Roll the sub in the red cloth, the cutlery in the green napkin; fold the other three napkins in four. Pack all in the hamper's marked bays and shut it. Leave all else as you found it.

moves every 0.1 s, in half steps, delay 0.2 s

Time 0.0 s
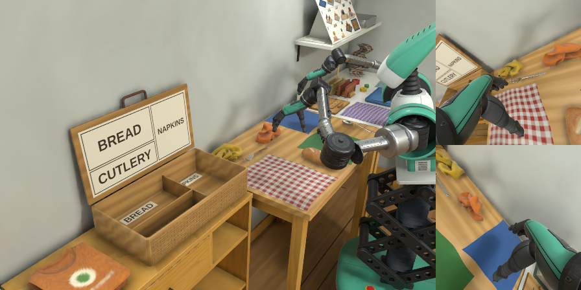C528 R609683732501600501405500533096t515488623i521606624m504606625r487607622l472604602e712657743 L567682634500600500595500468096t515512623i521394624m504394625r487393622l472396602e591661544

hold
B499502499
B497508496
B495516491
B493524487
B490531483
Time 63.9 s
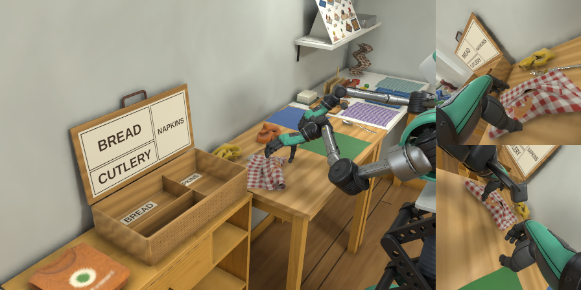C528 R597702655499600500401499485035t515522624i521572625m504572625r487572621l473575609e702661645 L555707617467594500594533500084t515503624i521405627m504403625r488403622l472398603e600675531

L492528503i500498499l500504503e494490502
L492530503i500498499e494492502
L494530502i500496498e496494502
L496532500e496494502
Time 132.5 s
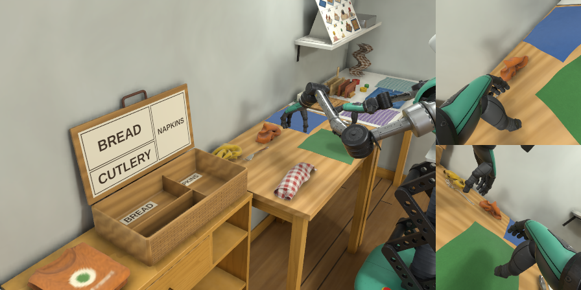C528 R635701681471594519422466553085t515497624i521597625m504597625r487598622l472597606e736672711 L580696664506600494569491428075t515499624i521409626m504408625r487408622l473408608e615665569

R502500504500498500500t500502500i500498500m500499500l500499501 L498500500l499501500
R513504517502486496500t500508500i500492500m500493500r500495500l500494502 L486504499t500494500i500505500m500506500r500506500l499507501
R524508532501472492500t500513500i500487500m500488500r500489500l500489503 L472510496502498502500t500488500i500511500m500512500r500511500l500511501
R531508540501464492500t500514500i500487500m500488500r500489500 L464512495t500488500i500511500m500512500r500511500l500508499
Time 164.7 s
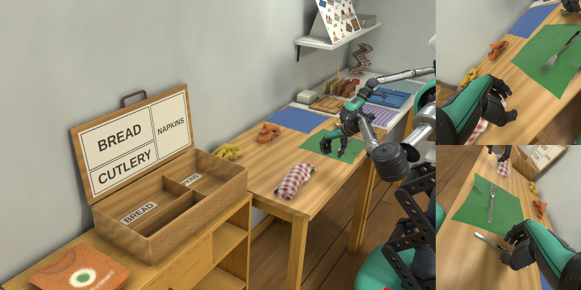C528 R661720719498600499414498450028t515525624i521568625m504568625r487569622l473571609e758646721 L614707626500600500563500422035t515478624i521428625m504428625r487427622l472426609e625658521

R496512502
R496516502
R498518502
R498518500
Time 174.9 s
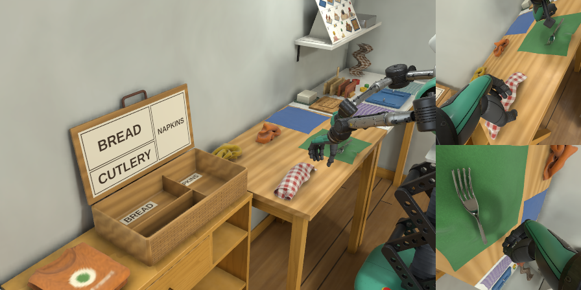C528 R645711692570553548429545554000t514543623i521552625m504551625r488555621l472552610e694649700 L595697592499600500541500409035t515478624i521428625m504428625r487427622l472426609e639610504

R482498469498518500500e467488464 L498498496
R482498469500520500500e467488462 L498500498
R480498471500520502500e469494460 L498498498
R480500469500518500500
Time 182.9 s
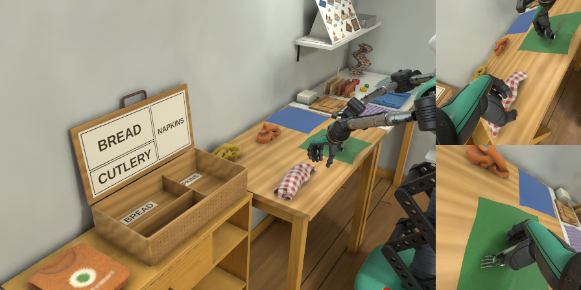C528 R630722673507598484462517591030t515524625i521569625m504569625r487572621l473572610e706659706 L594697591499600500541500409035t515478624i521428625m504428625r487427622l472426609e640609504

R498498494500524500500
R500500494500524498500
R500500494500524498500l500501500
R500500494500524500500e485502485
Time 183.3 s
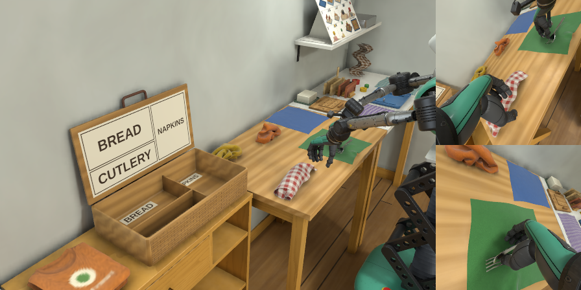C528 R629722672504598483479517596030t515524625i521569625m504569625r487572622l473572609e703661702 L594697591499600500541500409035t515478624i521428625m504428625r487427622l472426609e640609504

R498500494500522500500r501499500
R500498496500514500500
R500498498500506500500l500500501
Rr500499499l500499500
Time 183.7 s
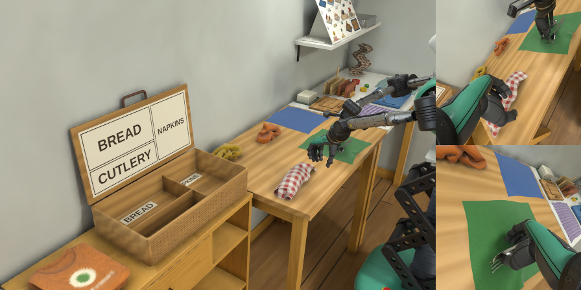C528 R629722671502598483493517598030t515524625i521569625m504569625r488572622l473572609e700661700 L594697591499600500541500409035t515478624i521428625m504428625r487427622l472426609e640609504

R500500500l500499500
hold
Rr499501500
Rl500494500
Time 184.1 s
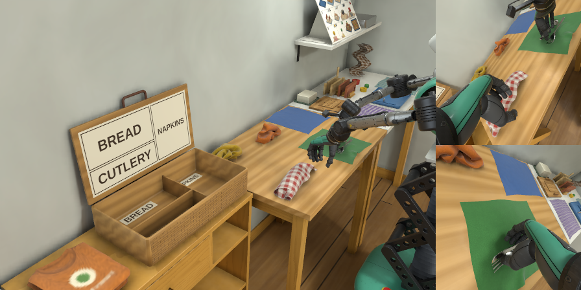C528 R629722671501598483494517598030t515524625i521569625m504569625r488571621l473572609e700661700 L594697591499600500541500409035t515478624i521428625m504428625r487427622l472426609e640609504

Rl500493499
Rl500493499
Rl501493499
Rl501494499
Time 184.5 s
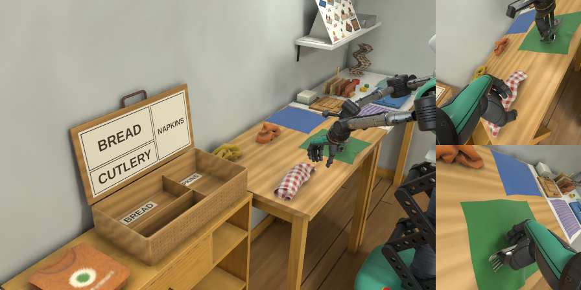C528 R629722670501598483494517598030t515524625i521569625m504569625r487572621l472565609e700661700 L594697591499600500541500409035t515478624i521428625m504428625r487427622l472426609e640609504

Rl501494498
Rl502494498
Rl502494498
Rl502494498
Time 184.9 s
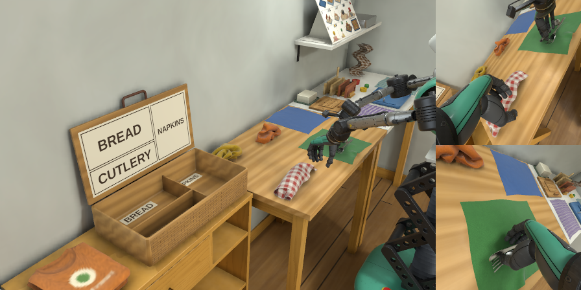C528 R629722670501598483494517598030t515524625i521569625m504569625r487572621l474556606e700661700 L594697591499600500541500409035t515478624i521428625m504428625r487427622l472426609e640609504

Rl502495498
Rl502495497
Rl502495497
Rl502495497
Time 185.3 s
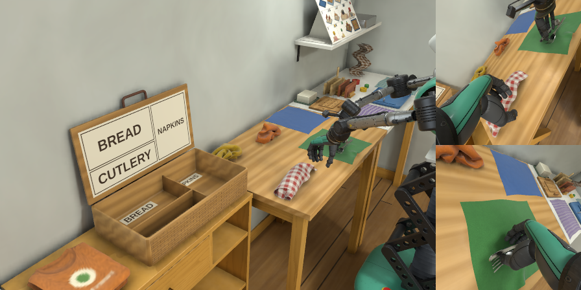C528 R629722671501598483494517598029t515525625i521569625m504569625r487572621l476549604e700661700 L594697591499600500541500409035t515478624i521428625m504428625r487427622l472426609e640609504

Rl502495497 Lr500502500l501501500
R498498504l502495497 Lt501495500i500503500m500502500
R496498506l502495497 Lt500499500i500502500r500501500l500501500
R495496508l502496496 Lt500496500i500502500
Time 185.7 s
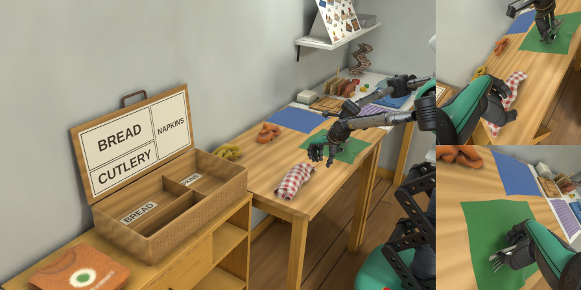C528 R629722671502598483494517598029t515525625i521569625m504569625r487572621l479543600e700661700 L594697591499600500541500409035t515478624i521428625m504428625r487429622l472427609e640609504

R495496508l502496496 Lt500501500i500499500
R493494511l502496496
R491492511l502496496 Lt500502500
R491488511l502496496
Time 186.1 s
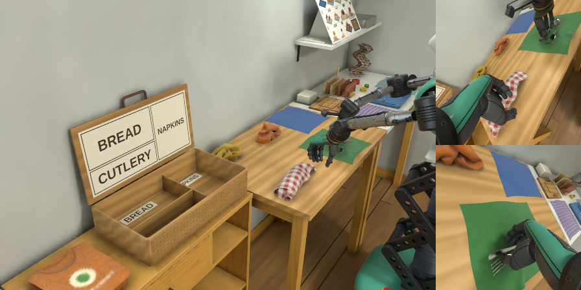C528 R628722672502598483494517598029t515525625i521569625m504569625r487572621l481538595e700661700 L594697591499600500541500409030t515475624i521430625m504430625r487429622l472427609e640609504

R495484508l501496496 L500500502i500501500
R500478506502492502500l501496496 L505502508500498500500
R504470506506484502500l501497496 L511502513500496500500
R506464506506480502500 L522506522500496500500
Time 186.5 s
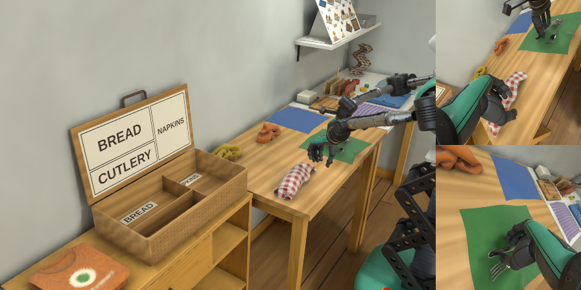C528 R626719674501599483493517598029t515525625i521569625m504569625r487572621l483532590e700659701 L594697591499600500541500409031t515476624i521430625m504430625r487429622l472427609e639610504

R508462505506482500500l500500498 L528508532500496500500
R511468507506482500500l500500498 L531510538500496500500
R513476509506480502500l500500498e514478521 L531510540500494500500
R517488511506474502500l500499498 L533510542500494500500
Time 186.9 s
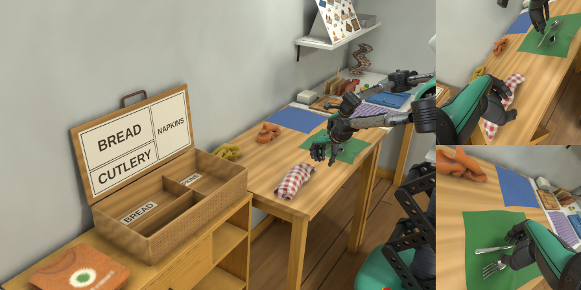C528 R628711676503599488478512597029t515525625i521569625m504569625r487572621l484530586e702656704 L599699598499600500544500410031t515476624i521430625m504430625r487429622l472427609e637614505

R523496510504470502500l500500498 L535510544500494500500
R533500512504468504500l500500498 L538510547500494500500
R541500515504468504500l500500498 L540510551500492500500
R549502516502466502500l500500498 L544510555500492500500
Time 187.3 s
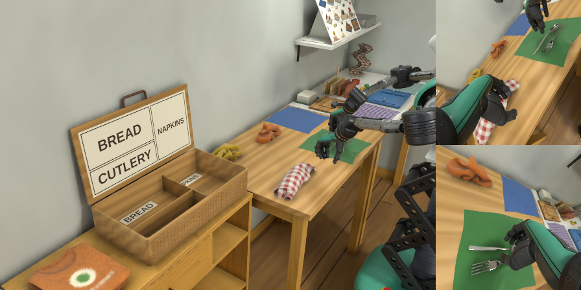C528 R633710678503600492459508591029t515525625i521569625m504569625r487572621l484530583e709653711 L607701607500600500548500412031t515476624i521430625m504430625r487429622l472427609e632626506

R553502514502466502500l500500498 L546512557500492500500
R557502514502468502500l500500498 L546512557500494500500
R559502514504468504500l500500498 L546512557500494502500
R559502514504468504500l500500498e578478526 L546512557500494502500
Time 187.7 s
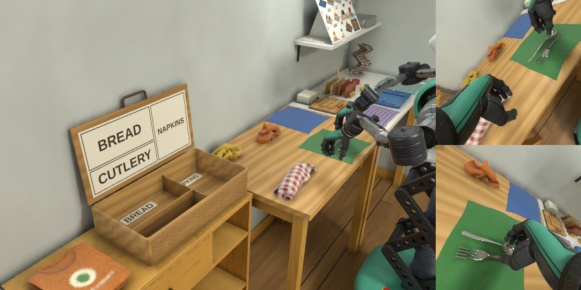C528 R644710681503600495438506578029t515525625i521569625m504569625r487572621l484530580e723651718 L616704619500600500553500415031t515476624i521430625m504430625r487429622l472427609e628646513

R559502512504468502500l500500498 L544514557500492500500
R553502508502468502500l500500498 L542516553500492500500
R548502504502466502500l500500498 L542516551500494500500
R540502503502466502500l500500498 L537516545500494500500
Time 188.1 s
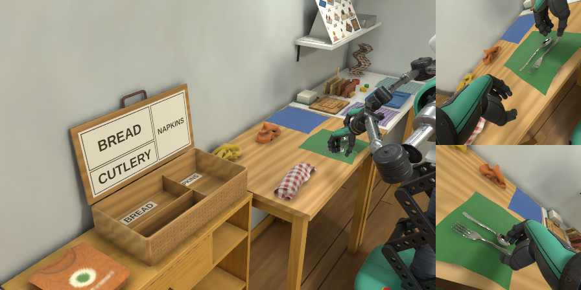C528 R655710684502600498422502562029t515525625i521569625m504569625r487572621l484530577e739647722 L625707630500600500558500419031t515476624i521430625m504430625r487429622l472427609e627665525

R532502500502470502500l500500498 L533516542500492500500
R524506498502480502500l500500498 L529518536
R520510497502490502500l500500498 L524520532
R516516497500494500500l500500498 L522522528500498502500e506524534
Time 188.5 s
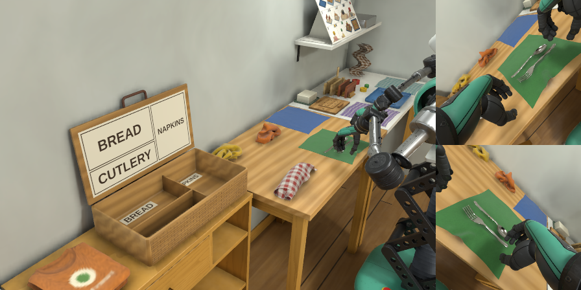C528 R662711684501600500411501545029t515525625i521569625m504569625r487572621l483530575e751644723 L632710638500600500562500421031t515476624i521430625m504430625r487429622l472427609e629676537

R514520495l500500498 L522524526
R512524497500496500500 L520524525
R510524495500496500500l500501498 L518524521
R506516498500496500500 L511516513
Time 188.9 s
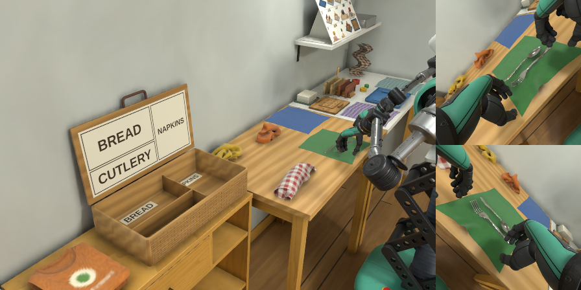C528 R665714683500600500409500542029t515525625i521569625m504569625r487572621l483530573e754645722 L636715644499600500563500422031t515476624i521430625m504430625r487429622l472427609e630681544

Rl500501498
Rl500500498
Rl500500498
hold
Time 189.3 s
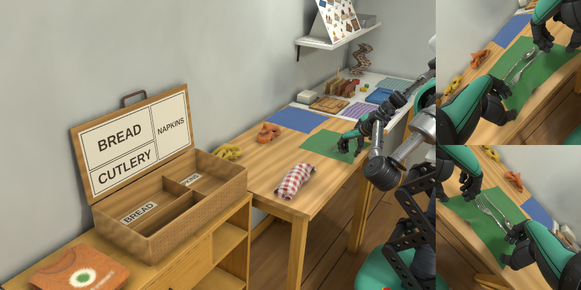C528 R666717683500600500408500539029t515525625i521569625m504569625r487572621l483531569e755646722 L638718647499600500562500422031t515476624i521430625m504430625r487429622l472427609e631683545

Rl500501499
R498508502l500501499 L500506500
R496522504l499501499 L496516502
R498532504l499500498 L496524502
R500530504500500502500l500500498 L496524502502498500500
R500522504l500501498 L498518502
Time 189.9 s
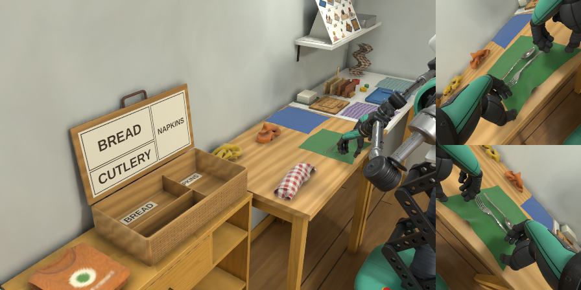C528 R666721683500600500408500539029t515525625i521569625m504569625r487572621l482532567e754647722 L638720647499600500562500422031t515476624i521430625m504430625r487429622l472427609e632683545

R500516502e494500500 L500514500
R500512500l499501499 L500510500
R498508500l499501498 L500510500
R500506500 L500508500
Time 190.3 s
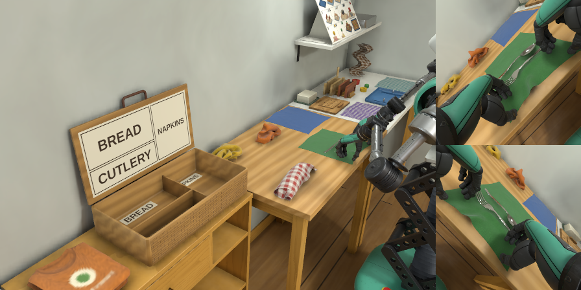C528 R666725684499600500408499539029t515525625i521569625m504569625r487572621l482533565e753648722 L638724647499600501563501422031t515476624i521430625m504430625r487429622l472427609e633684544

R500508500l500501498
L500508500i500499500m500499500
hold
hold
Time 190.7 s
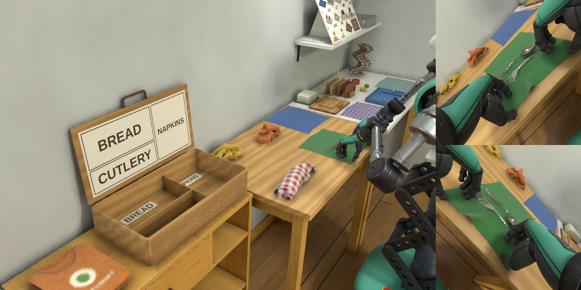C528 R666725684500600500408499539029t514525624i521569625m504569625r487572621l482534562e753648722 L637724647499600501563501422031t515476624i521430625m504430625r487429622l472427609e633684544

Rt501507500i500496500m500496500r500496500l500502526 Lt500496500i500505500m500505500r500505500l500505500
R498508502l491522546 L498508500
Rt501507500i500495500m500495500r500496500l490524539 Li500505500m500505500r500505500l500505500
R496508504t501509499i500495500m500495500r500496500l492518517 L496508502t501496500i500505500m500505500r500505500l500506500
R494508504i500495500m500495500r500496500l497502503 Lt501495500i500505500m500505500r500505500l500506500
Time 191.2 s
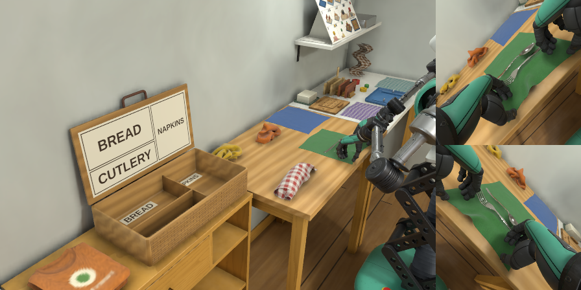C528 R666725683500600500408500539023t514526625i521565625m504565625r487568621l475551606e753648722 L638724647499600501563501422026t514475624i521434625m504435625r487434622l472432610e633684544

R494508504t501508499i500495500m500495500r500496500l499497501 L496508502i500505500m500505500r500505500l501506500
Rt501506500i500495500m500495500r500496500l500495500 L496508502t500495500i500506500m500505500r500505500l501506500
R496506504t501505500i500495500m500495500r500496500l501495500 Lt500494500i500506500m500505500r500505500l500506500
Rt501506500i500495500m500495500r500496500 L496508502t500494500i500506500m500505500r500505500l500506500
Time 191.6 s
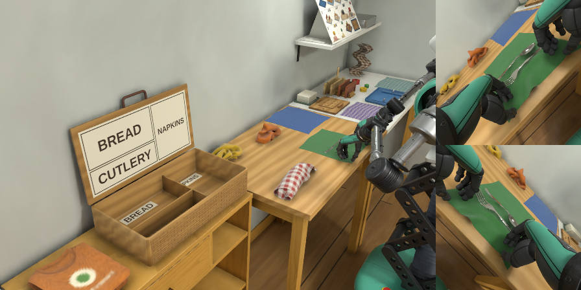C528 R665725684500600500408500539010t514533625i521558625m504558625r487562621l472551609e753648722 L637724648499600501563501422016t515472625i521440626m504442625r487441622l473441610e633684545

R494506504t501507500i500495500m500495500r500495500l500499500 Lt500493500i500507500m500505500r500505500l500506500
Rt501507500i500495500m500495500r500495500 Lt501492500i500507500m500505500r500505500l500506500
R496506504t500508499i500494499m500495500r500495500 L498510500t500492499i500508498m500505499r500506500l500505499
Rt500509499i500494499m500495500r500495500 Lt500492500i500508498m500506500r500506500
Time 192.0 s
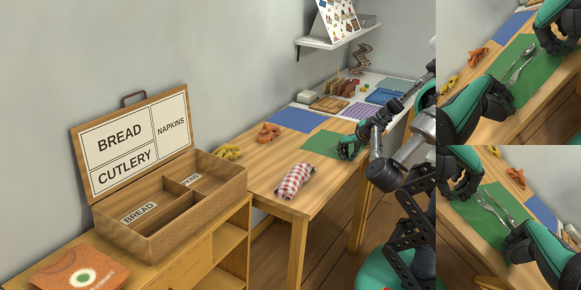C528 R665725684499600500408499539000t515538625i521552626m504551625r487556621l472549609e752648722 L637724648499600501563502422003t515466625i521447626m504448626r487448622l472449610e633684545

Rm500496500r500495500 Lt500492499
Rt500507499i500498499m500499499r500495500 Lt500491499
Rt501512496i499494498m500497498r500494500 Lt500489499m500502499
R498508504t502520492i498490496m500495497 L498510500t500491498i500499500m500502499
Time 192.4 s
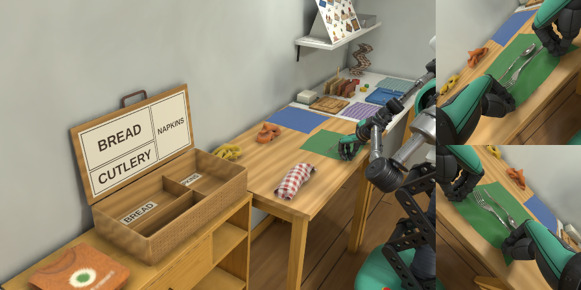C528 R665725684499600500408499539000t514540626i522550626m504548626r487551622l472549609e752648722 L637724648499600501563501422000t515464626i521452625m504451626r487453622l472451609e633684545

Rt503525489i498487495m501493497 Lt501485495i499504499m500505498
Rt503523490 Lt502475491i499510496m501508496
Ri498486494 Lt502471489i498513495m501509496
Li498513494
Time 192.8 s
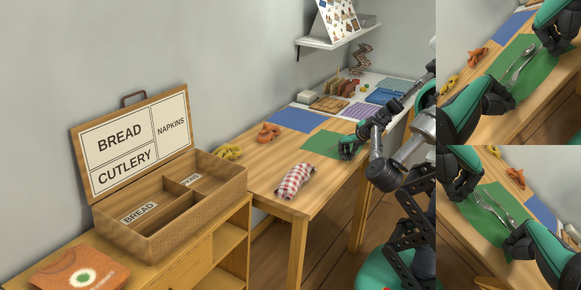C528 R664725684499600500408499539000t514545624i522550626m504547625r487547622l472549609e752648722 L637724648499600501563501422000t516459626i521452625m503452626r487453622l472451609e633684545

hold
hold
hold
hold
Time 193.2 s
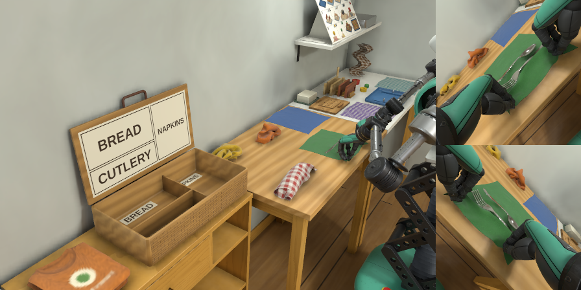C528 R664725684499600501408499539000t514545624i518552626m505547625r487547622l472549609e752648722 L637724649499600501563502422000t515459626i522453624m503452626r487453622l472451609e633684545

hold
R500498502 L498502498
R500490502 L498494498
R498482502 L496486500
R498478500 L498480500
R500478500 L500478502
R500480500 L500480502
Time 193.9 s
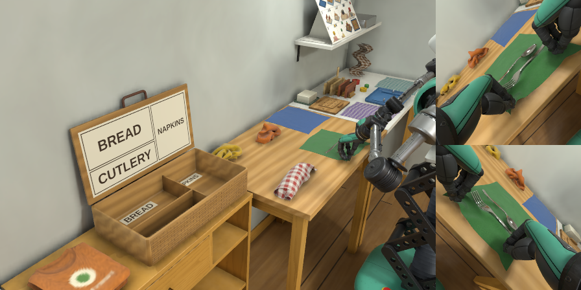C528 R664723685499600500408499539000t514545624i518552626m505547625r487547622l472549609e753647722 L636722648499600501563501422000t515459626i522453624m503452626r487453622l472451609e632684546

Rt501499500i503498499m499503500r500504500l500504500 L500488500
hold
R500500500t501502499i502496499
Rt501509497i500493498m500500499
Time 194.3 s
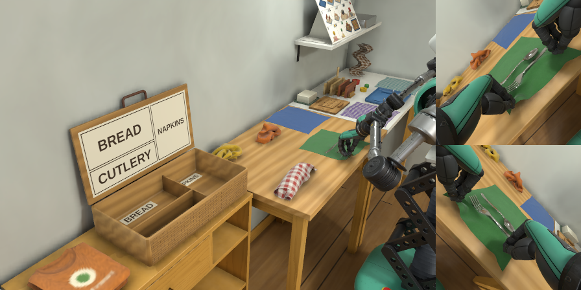C528 R664720685499600500408499539000t515543624i521553626m504549625r487549621l472552609e753646722 L636719649499600501563501422000t515459626i522453624m503452626r487453622l472451609e632684546

Rt501503499i500495499m500501500
Rt500502499i499496498
Rt500501499i499497498
hold
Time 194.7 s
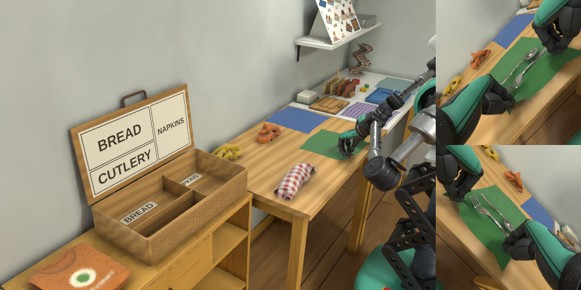C528 R664720685499600500408499539000t515544624i522553626m504549625r487550622l472553609e753646722 L636719648499600501563501422000t515459626i522453624m503452626r487453622l472451609e632684546

Rt501503499i500496499m501500500
Rt500502499i500497499m500501500r500502500l500501500
Rt500492501i500506501m500509501r500510501l499508501
R502500498t500480501i501516501m500517502r500517501l499519501
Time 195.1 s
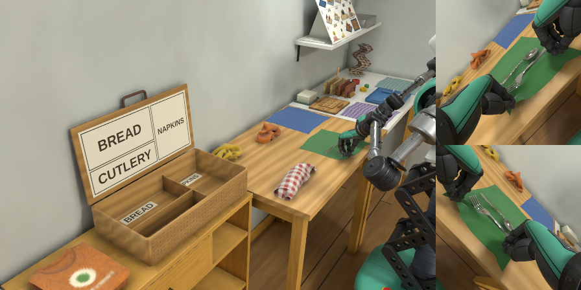C528 R664720685499600500408499539000t515544624i522553626m504550625r487552622l472554609e753646722 L636719649499600501563501422000t515459626i522453624m503452626r487453622l472451609e632684546

Rt500475500i500521500m500518500r500520500l501521500
R502502498i500516499m500517499r501512499
Rr501509499l501507499
R500504500t500498500i499503499r500504500
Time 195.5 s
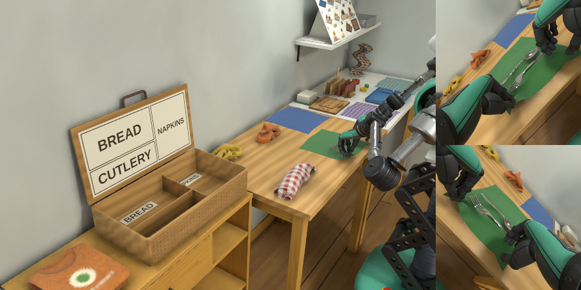C528 R664720684499600500408499539036t515520624i522573626m504570625r487572622l472575610e754646722 L636719649499600501563501422000t515459626i522453624m503452626r487453622l472451609e632684546

R500504500
hold
R502502498
R502504498
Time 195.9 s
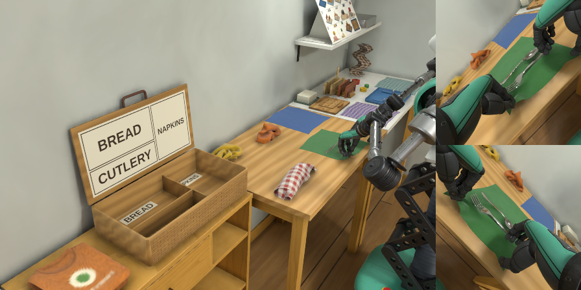C528 R664721684499600500408499539042t515518624i521576625m504576625r487576622l472578609e753647722 L636719649499600501563501422000t515459626i522453624m503452626r487453622l472451609e632684546

R500506500
R500508500
R500510500
R500510500
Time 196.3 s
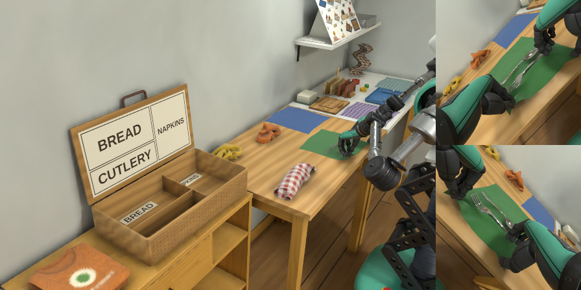C528 R664722684499600500408499539042t515518624i521576625m504576625r487576622l472578609e753647722 L636719649499600501563501422000t515459626i522453624m503452626r487453622l472451609e632684546

R500512500
R500512498
R500514500
R500514500
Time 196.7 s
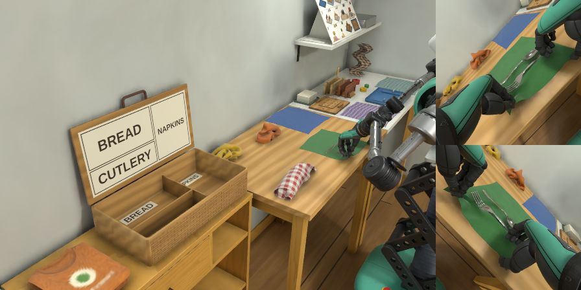C528 R664725684499600500408499539042t515518624i521576625m504576625r487576622l472578609e753648722 L636719649499600501563501422000t515459626i522453624m503452626r487453622l472451609e632684546

hold
hold
hold
Rt501504500i500496500m500496500r500495500l500496500
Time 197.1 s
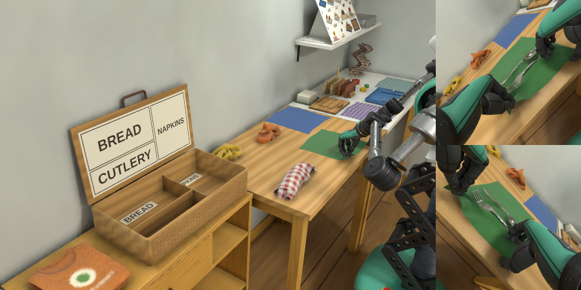C528 R664725684500600500408500539042t514518624i521576625m504576625r487576622l472578609e752649722 L636719648499600501563501422000t515459626i522453624m503452626r487453622l472451609e632683546

Rt501505500
Ri500496500m500496500r500495500l500496500
Ri500496500m500496500r500495500l500495500
Ri500496500m500496500r500495500l500495500
Rt501505500i500496500m500496500r500494500l500495500
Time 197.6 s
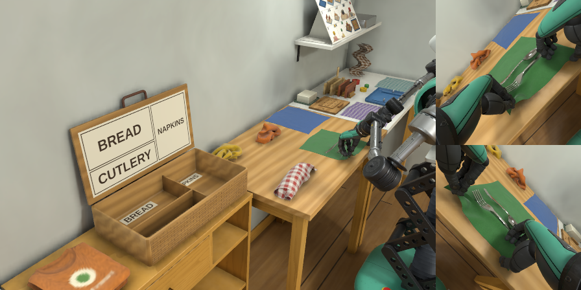C528 R664725684500600500408500539036t514519624i521570625m504570625r487569622l472572609e752649722 L636719648499600501563501422000t515459626i522453624m503452626r487453622l472451609e632684546

Rt501500500i500496500m500496500r500494500l500495500
Ri500496500m500496500r500494500l500494500
Ri500496500m500496500r500494500l501494500
Ri500496500m500496500r500494500l501494500
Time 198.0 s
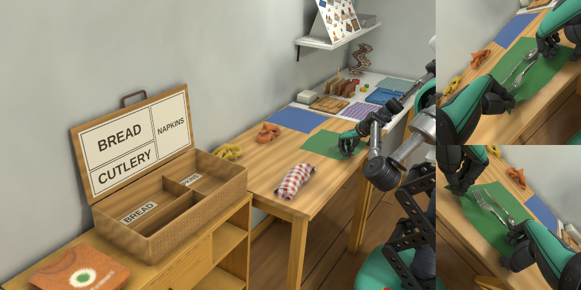C528 R664725684500600500408500539031t514519624i521565625m504564625r487560622l472564609e752649722 L636719648499600501563501422000t515459626i522453624m503452626r487453622l472451609e632684546

Ri500496500m500496500r500494500l500494500
Ri500496500m500496500r500494500l500494500
Ri500496500m500496500r500494500l500494500
Ri500495500m500496500r500494500l500494500
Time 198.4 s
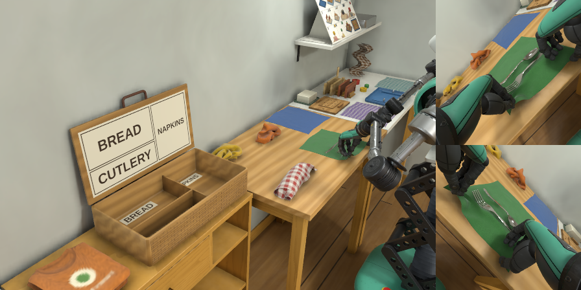C528 R664725684500600500408500539026t514518624i521560625m504560625r487554622l472557610e752649722 L636719648499600501563501422000t515459626i522453624m503452626r487453622l472451609e632684546

Ri500495500m500496500r500495499l500494500
Ri500495500m500496500
Ri500495500m500496500
Ri500495500m500495500
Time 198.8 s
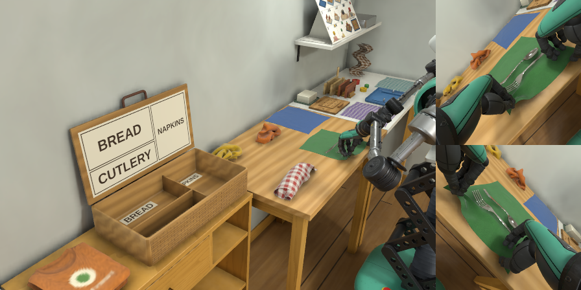C528 R664725684499600500408499539021t514518624i521555626m504555625r487547621l472550610e752649722 L636719648499600501563501422000t515459626i522453624m503452626r487453622l472451609e632684546

Ri500494499m500495500
Ri500494498m500495500
Rt501509500i500497499m500500499
Rt501517498i500495498m500499499
